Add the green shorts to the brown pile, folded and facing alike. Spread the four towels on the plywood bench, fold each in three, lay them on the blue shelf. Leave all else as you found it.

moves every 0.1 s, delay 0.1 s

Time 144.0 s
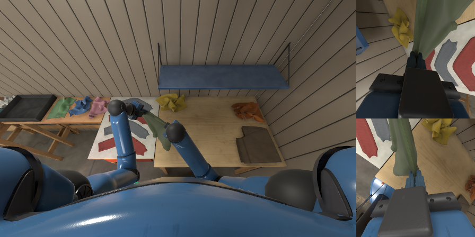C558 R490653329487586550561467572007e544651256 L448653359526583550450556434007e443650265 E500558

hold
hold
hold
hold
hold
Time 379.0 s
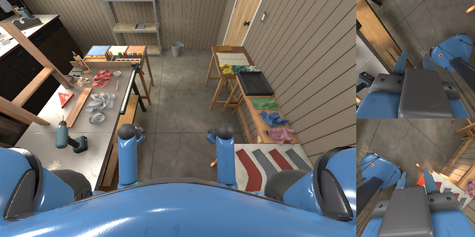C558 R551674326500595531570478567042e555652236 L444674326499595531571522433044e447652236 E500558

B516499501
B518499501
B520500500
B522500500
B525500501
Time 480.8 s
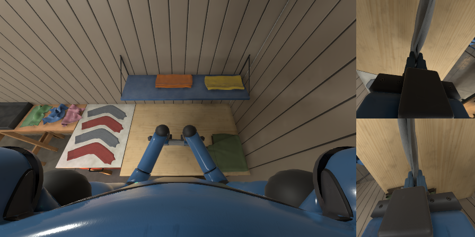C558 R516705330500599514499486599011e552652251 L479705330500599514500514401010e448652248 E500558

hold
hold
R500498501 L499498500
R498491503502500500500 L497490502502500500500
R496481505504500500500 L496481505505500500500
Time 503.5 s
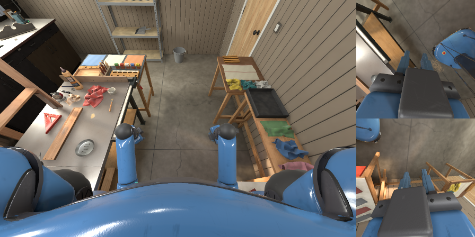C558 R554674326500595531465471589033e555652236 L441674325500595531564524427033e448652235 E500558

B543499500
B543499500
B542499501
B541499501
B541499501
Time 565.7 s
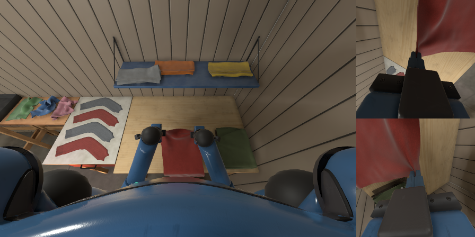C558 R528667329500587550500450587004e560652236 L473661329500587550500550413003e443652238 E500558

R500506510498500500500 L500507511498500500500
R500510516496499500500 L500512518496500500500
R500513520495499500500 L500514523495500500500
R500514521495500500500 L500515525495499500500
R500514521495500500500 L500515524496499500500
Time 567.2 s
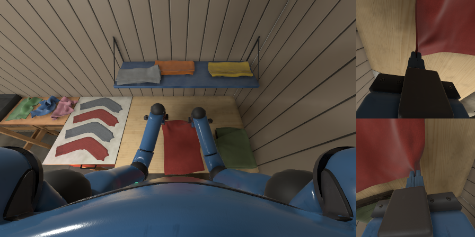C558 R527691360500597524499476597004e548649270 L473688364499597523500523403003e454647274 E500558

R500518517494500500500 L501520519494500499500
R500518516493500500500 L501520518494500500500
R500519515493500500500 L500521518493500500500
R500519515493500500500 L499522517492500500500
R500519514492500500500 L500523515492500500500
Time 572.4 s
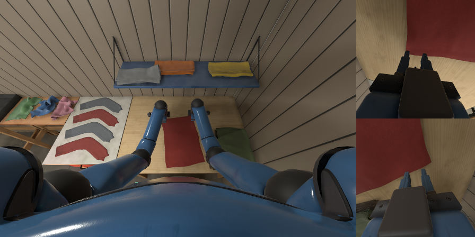C558 R529699370499598518498482598033e546644282 L474699366499598518503518402033e455645280 E500558

R505499455497497499500 L505499452497497500500
R505499455497497500500 L505499453497497499500
R504500455497498500500 L505500453497498499500
R504501455497498500500 L504501453497498500500
R505501455497498499500 L505501453497498500500
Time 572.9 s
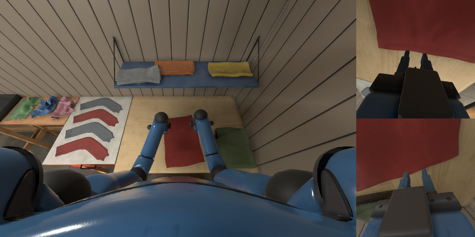C558 R532698347499599514493486599033e551651262 L477699342499599514507514401033e451651259 E500558

R505501455497498499500 L505501453497498500500
R505501455497498500500 L505501453497498500500
R505502454497498500500 L505502453497498499500
R505503454 L505502454
R505503454498500500500 L504503453498500500500
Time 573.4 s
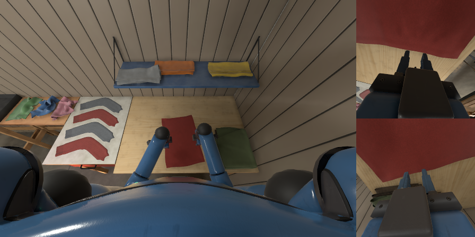C558 R535699322499599510490490599033e556652240 L480699316499599510511510401033e444652240 E500558

R505503454498500500500 L504504453498500500500
R504505454 L505505454
R504508455498500500500 L505508455
R505511458 L504511458498500499500
R504514469 L503514469
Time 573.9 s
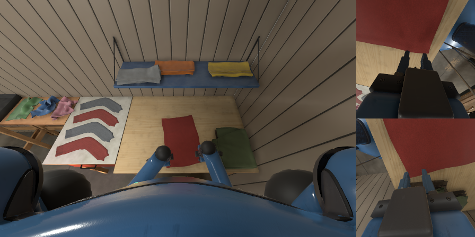C558 R537703297499600507490493599033e564647218 L482703291499600508511508401033e430649227 E500558

R502515482 L502515482
R500510492 L501510492
R500504498 L501504498
hold
hold
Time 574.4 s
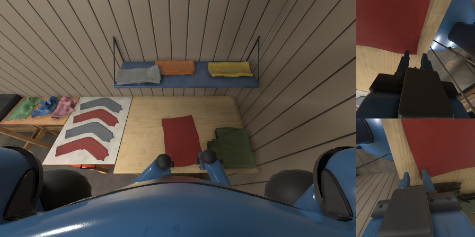C558 R538707292499600507490493599033e567645213 L483708286499600507511507401033e427648225 E500558

R502500502500499500500 L501500502500499500500
R504501505500498500500 L503501503500498500500
R505503508500497500500 L505503505500497500500
R506504510500496500500 L506504506500497500500
R507506510500496500500 L506505506500497500500
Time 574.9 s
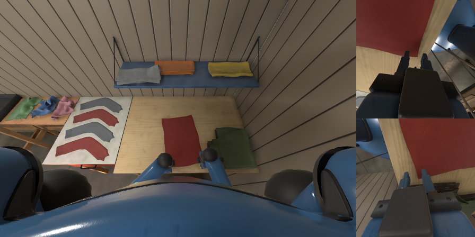C558 R540709295499600507485493599033e564646215 L485709288499600507515507401033e429649228 E500558

R506507508500497500500 L505506505500497500500
R503507504500498500500 L503507503
R501506501 L501506501
R500504500 L500504500
hold
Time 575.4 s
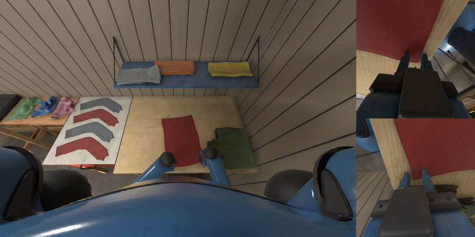C558 R542712298498600507482493598033e562647216 L486712290499600507517507402033e430649229 E500558

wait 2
R500500499 L500500500
R500501499 L500501500
R500502500 L500502500
R500502500 L500502500
R500502500 L500503500
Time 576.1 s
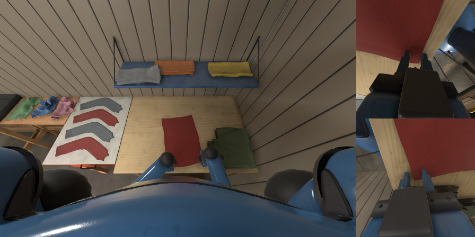C558 R542713298498600507482493598033e562647216 L486713290499600507517507402033e430649229 E500558

R500502500 L500503500
R500502501500500500495 L500501501500500500496
R500502502 L500501502
R500502503500500500489 L499502503500500500490
R499502503 L499502503
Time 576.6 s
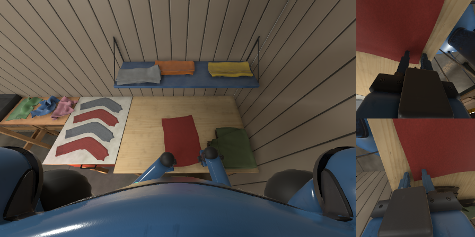C558 R542713299498600507482493598025e562647217 L486713291499600507517507402033e431649230 E500558

R499502502499500499494 L499501503500500500490
R500502503 L499502502499500500494
R500502503500500500493 L499502503499500500490
R500502503 L499502503
R500502503500500500496 L499502502500500501496
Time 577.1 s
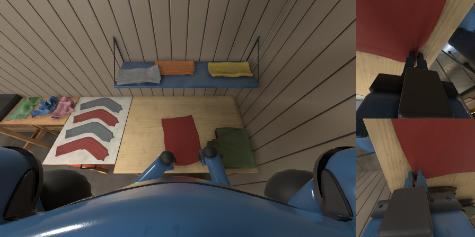C558 R541713300499600507482493598011e561648219 L486713292499600507517507402012e432650230 E500558

R499502503 L499502502
R499503503 L499503502500500500495
R500503504 L499502503
R500502503 L499502503
R500502502499500500500
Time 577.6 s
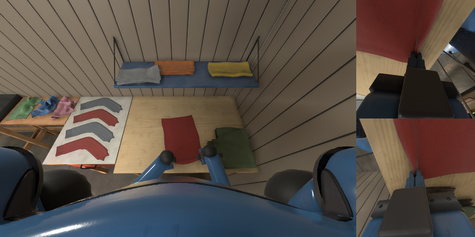C558 R541713301499600507482492598006e561648220 L486713294499600507517508402005e433650231 E500558

L500503501
hold
hold
hold
R499500498500501500500 L499501499499501500500
R498498495500502500500 L497498497499502500500
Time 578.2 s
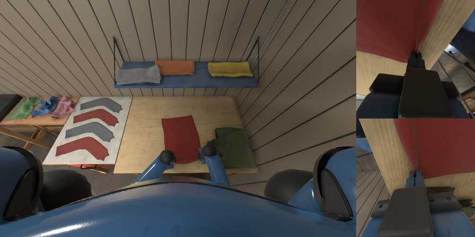C558 R541713301499600507483493598006e561648220 L486713294499600507517507402005e433650230 E500558

R496496491500504500500 L496496494499504500500
R495494487500505500500 L495494491500505500500
R496494485500505500500 L496495490500505500500
R498496485500504500495 L497497491500505500500
R498498488500503500500 L498498494500504500500
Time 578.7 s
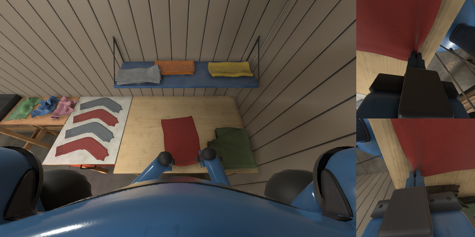C558 R539711295500600507490493599006e565646215 L484711289499600507510507401005e429649227 E500558

R499500492500503500500 L498499496
R499500496 L499500498499501500500
hold
hold
hold
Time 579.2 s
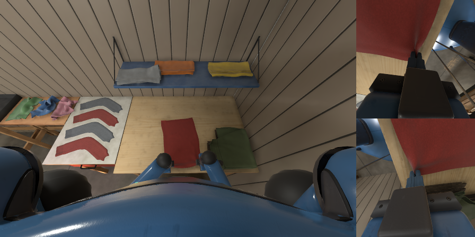C558 R538710292500600507493493600003e567645213 L483711288500600506507506400005e428648226 E500558

hold
hold
R500493503501499500500 L500492502502500500500
R499484506502499500500 L499483504503499501500
R497476512503499501500 L499476508504499501500
R497471518503498501500 L499471514504499500500
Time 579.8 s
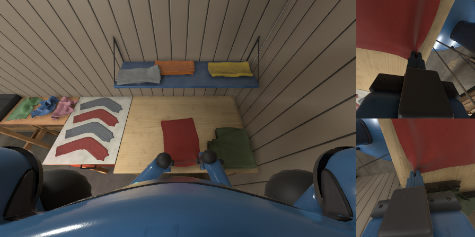C558 R538704294499599510492490599003e566646214 L483704290499599510508510401005e428648226 E500558

R497472523503499500500 L498472522503499500500
R497476528502500500500 L497476528503500501500
R497481532501500500500 L497481532
R497486534 L497486534
R497491535499500500500 L497491535498500500500
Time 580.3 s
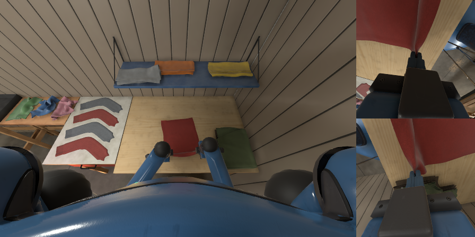C558 R536692310499599513491487599003e560650228 L481692305499599514509514401005e438651233 E500558

R497496535496500500500 L497495535496500500500
R497502534492500499500 L497501534493500500500
R497506533490500498500 L498507532490500499500
R497510530488500499500 L498511530488500499500
R498513526486501499500 L498513526486500499500
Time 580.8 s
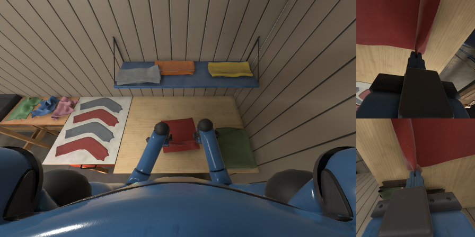C558 R534694328500600497490503599003e552652254 L479694323500600498509498400004e449652252 E500558

R499514521485500499500 L498514521485500499500
R499515516485500498500 L498515516485500499500
R499515512485500498500 L499515512485500499500
R499515509485500499500 L499515509484500498500
R499516507485500499500 L499515507484500498500
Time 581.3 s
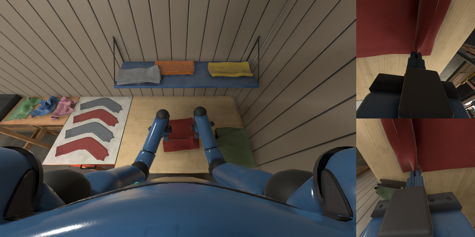C558 R534703337503594465491535593003e548646277 L479703332503594465508465407004e455647274 E500558

R499515506485500499500 L499515505486500499500
R500511504488500499500 L500512504489500499500
R500507502492500499500 L500508503491500499500
R500504500496500499500
hold
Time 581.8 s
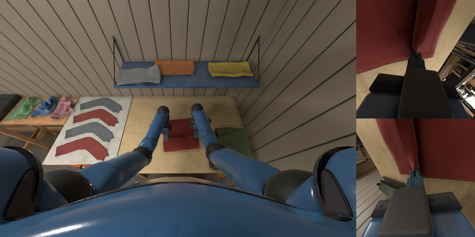C558 R534708339505587450492550586003e546640291 L478708334504587451507450414004e457642286 E500558

R500499499500500500500
hold
hold
R501500501 L501501501
R502500502 L503501501
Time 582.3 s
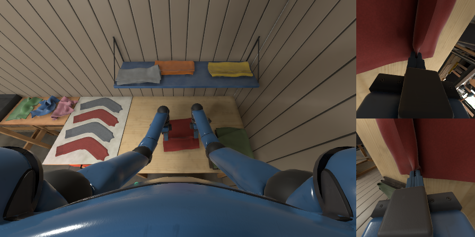C558 R534708339505587450492550586003e546640292 L479708334504587451507451413004e457642287 E500558

R503500502501500501500 L504500501
R503500501 L503500501500499500500
R502500500 L502499501
hold
hold
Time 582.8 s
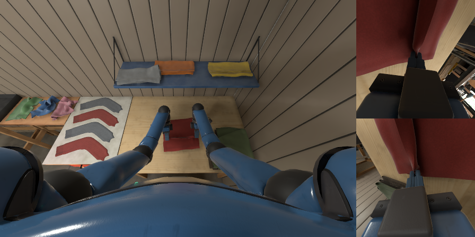C558 R535708340504587451492549587003e546640291 L480708335505587451508451413004e458641287 E500558

hold
R500500500500500500510 L500500500500500500510
R500499500500500500517 L500500500500500501516
hold
R500499500500500499527 L500499499500500500526
hold
L499499500
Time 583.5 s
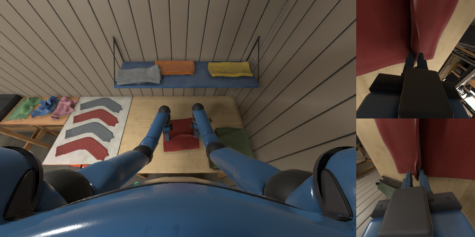C558 R535708340505587451492549587030e546640292 L480708335504587452509451413028e457641287 E500558

hold
hold
hold
R500500500501500500500
hold
L500500500501501500500
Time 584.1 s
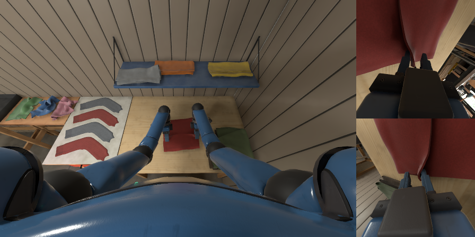C558 R535708340505588452492548587030e546640291 L480708335504587451509451413030e457641287 E500558

R500501500503500500500 L500501501504501500500
R499502501507500501500 L500502501507500500500
R498503501511500501500 L499503501511500501500
R497503502515500501500 L499503503515500501500
R497503504516500502500 L499503504516500501500
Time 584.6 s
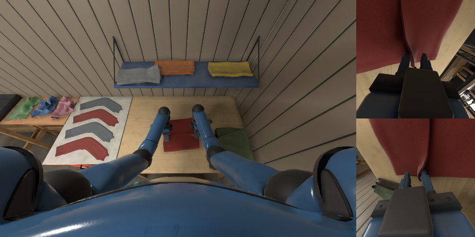C558 R534709341504593464492536593030e547644282 L479709336503593464508464407030e456645279 E500558

R497503506516500502500 L499503506516500501500
R498503509516500501500 L499503509516500501500
R499503513515500501500 L499503514515500501500
R498502520512500501500 L498502520512500501500
R498500525509500501500 L498500524509500501500
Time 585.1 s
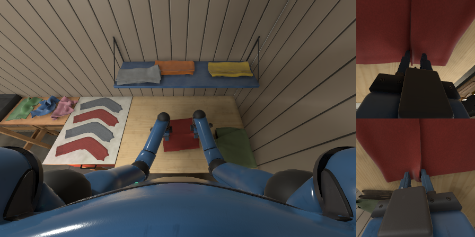C558 R533711346501600492491508599030e549648273 L479711341501600492509492401030e454649270 E500558

R498497527507500501500 L498497527507500501500
R498494526505500501503 L497494526505500501503
R497490524503500500500 L497490524503500500500
R496488522503500500500 L496488522503500500500
R495489522503500500500 L494489522503500500500
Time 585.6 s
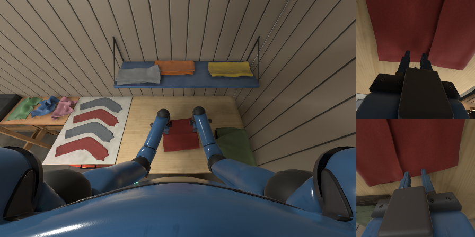C558 R531707361500600503491497600033e547645281 L477707356500600503509503400033e455646277 E500558

R494491523503500500500 L492491522503500500500
R493493524 L491493522502500501500
R493494524502500500500 L491494523502500501500
R493494525 L491495523502500500500
R493495523502500501500 L491495521502500500500
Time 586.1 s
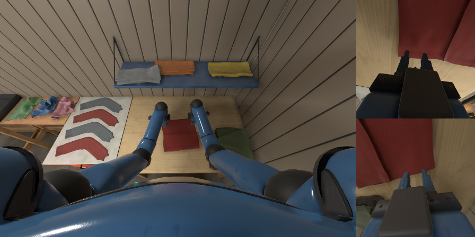C558 R528704373500600507491493599033e544639292 L473704368499600507508507401033e456642286 E500558

R494495518 L492495517
R496497512501500500500 L495496513501500500500
R498498507 L498498506
R499499502501500500500
hold
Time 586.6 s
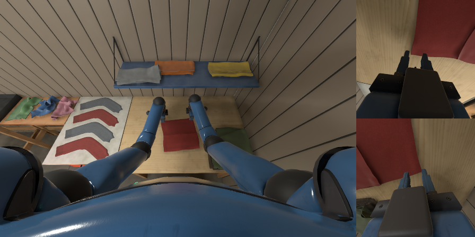C558 R526702381499600509491491599033e543635298 L470702375499600509509509401033e455639291 E500558

hold
L500500500
R500505500e500505500 L500505500e500506499
R500512500e500513500 L500512500e500513499
R500517500e500519500 L500518500e500519499
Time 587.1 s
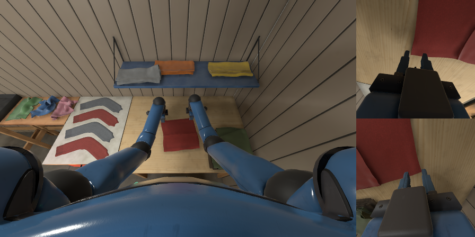C558 R525702381499600509491491599033e543636298 L470702375499600509509509401033e455641291 E500558

R500517500e500518500 L500517501e500518500
R500512500e500513500 L500511500e500513499
hold
hold
hold
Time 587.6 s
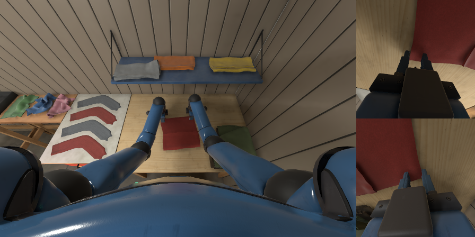C558 R525702381499600509491491599033e543635297 L470702375499600509509509401033e455639291 E500558

hold
hold
R500501501498500500500 L500501502498500500500
R499501502495500500500 L501502503496500500500
R498502504493500499500 L501503504493500499500
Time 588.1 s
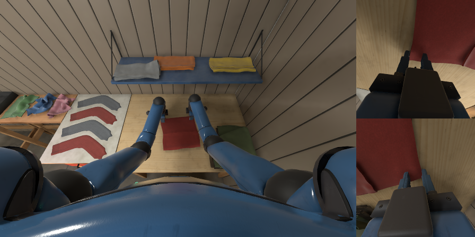C558 R525702381499600506491494599033e543633301 L470702375499600506509506401033e456638294 E500558

R498504505491499499500 L502504505492499499500
R499504503492499499500 L501503504493499500500
R500503501495500500500 L501503501495500500500
hold
hold
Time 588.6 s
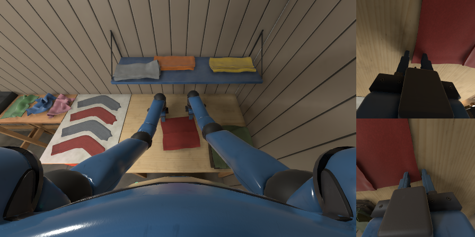C558 R525704382500600494490506599033e541624310 L470704376500600495509495401033e457632302 E500558

L500499499
hold
hold
hold
L500500500
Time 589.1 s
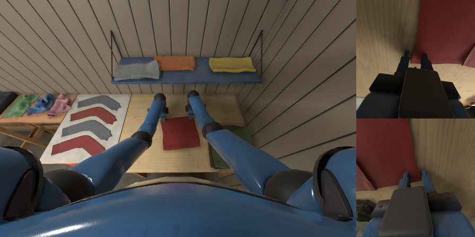C558 R525704383500600495490505599033e541624310 L470704377500600495509495401033e457632302 E500558

R500500500 L500501501
hold
hold
hold
R500501500
R500502500 L500501499
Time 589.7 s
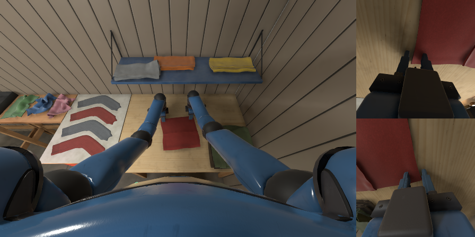C558 R525704383500600495490505599033e541624311 L470705377500600495509495401033e457631302 E500558

R500503500 L500503499
R500503499 L500503499
R500503499 L500503500
R500504499
R501503499500500500495 L500503499500500500495
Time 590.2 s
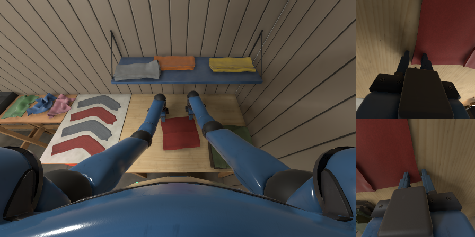C558 R525705383500600495490505599033e540623312 L470705377500600495509495401034e457631303 E500558

R501503498 L500503498
R500504496500500500490 L500503497500500500490
R500503495 L500503496
R501503497500500500493 L500503496500500500490
R501504497 L500503497
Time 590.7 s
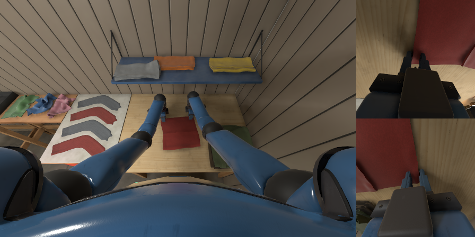C558 R525705382500600495490505599018e541625310 L470705376500600495509495401018e456632302 E500558

R501504497500500500494 L500504497500500500494
R501504497 L500504496
R501505497500500500496 L500504496499500500497
R501504496 L500504496
R500504496 L500504497
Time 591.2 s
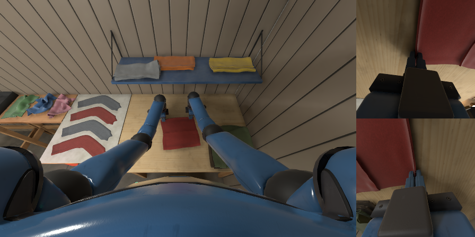C558 R525705381500600495490505599006e541627308 L471705375501600495509495401008e456634301 E500558

R500504496 L500503496
R501504496
R501504496
hold
L500504498
